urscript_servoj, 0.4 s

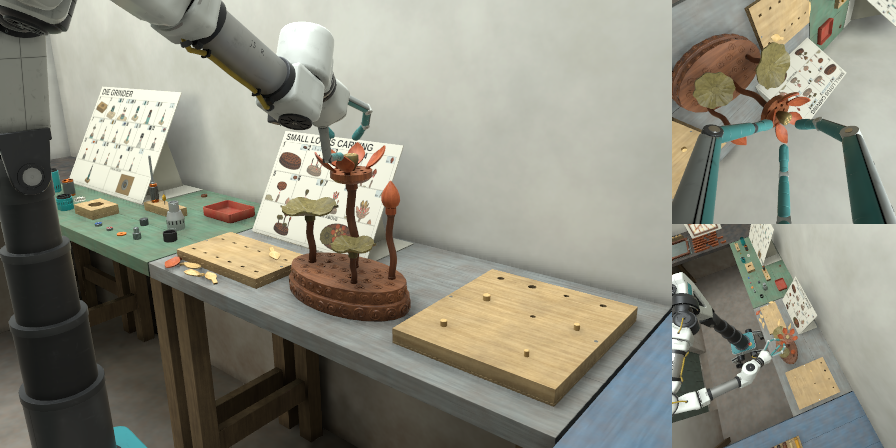R joints 64 109 -99 120 -21 19 93, 453 -387 341, 67 48 -57, 50 27 82, 39, tips 0 -26 199, 22 13 200, -23 13 200. Torso joints 485. Base. Camera -303 -1208 543, 63 71 -31, 74 -68 -4
servoj([1.1169, 1.9043, -1.7204, 2.0900, -0.3684, 0.3306, 1.6150])
rq_move(198)
set_thumb([0.000, -0.026, 0.199])
set_index([0.022, 0.013, 0.200])
set_middle([-0.023, 0.013, 0.200])
set_torso([0.485])
set_base([0.000, 0.000, 0.0000])

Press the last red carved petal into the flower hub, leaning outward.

servoj([1.0080, 1.9842, -1.4541, 2.1121, -0.4719, 0.4353, 1.8511])
rq_move(197)
set_index([0.023, 0.013, 0.200])
set_torso([0.487])
